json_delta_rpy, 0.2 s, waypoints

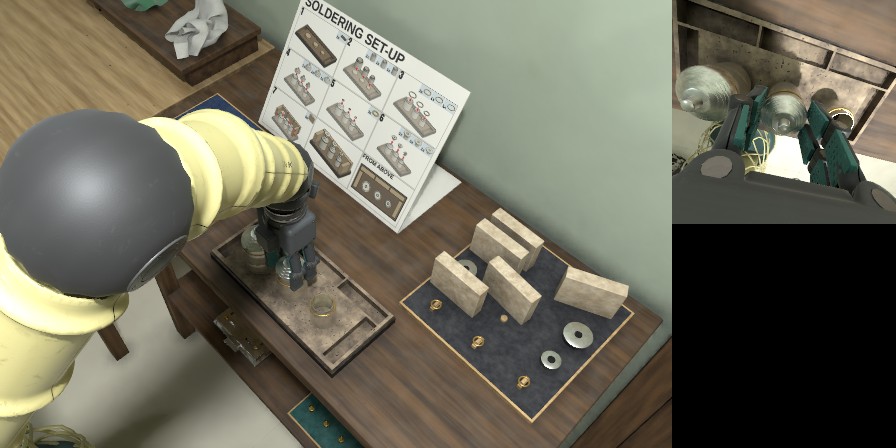R 625 -280 102, 0 0 -100, -17 -98 0, 49. Camera 199 -687 977, 49 36 -79, 60 -80 0

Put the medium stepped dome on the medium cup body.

{"arm": {"position": {"x": -0.6, "y": -0.9, "z": -0.2}, "rotation": {"roll": 0.0, "pitch": -0.1, "yaw": 0.0}, "grip": 0.41}}
